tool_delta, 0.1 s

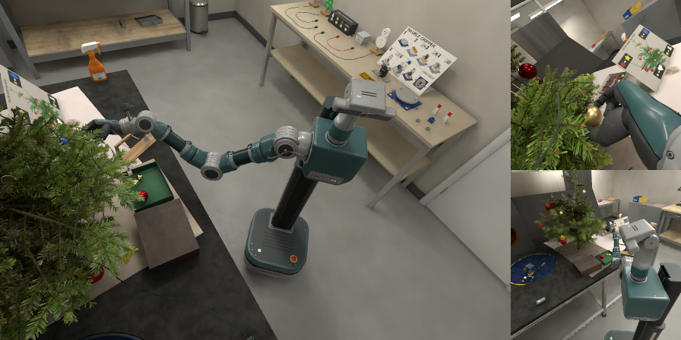R -495 826 676, -56 26 -79, -82 0 58, 22, tips 15 21 124, 15 72 125, 6 43 70, -10 41 62, -21 40 56. Base. Camera 1137, 12 80 59, 99 -15 0

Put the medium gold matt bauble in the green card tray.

R503501495500500500485t501504499i501496499m500500498r500500498l500500498 B500500500
